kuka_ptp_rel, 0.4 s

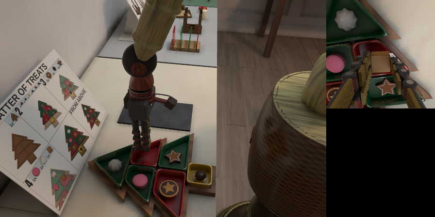R joints -22 26 29 103 -2 22 14, 498 185 871, 0 -1 -100, 17 -99 1, 34. Torso joints 292. Camera 226 685 1481, 30 -70 -65, -92 -40 1

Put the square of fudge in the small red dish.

PTP_REL {A1 -0.93, A2 0.53, A3 0.73, A4 0.07, A5 0.17, A6 -1.61, A7 -3.27}
GRIP(31.0)
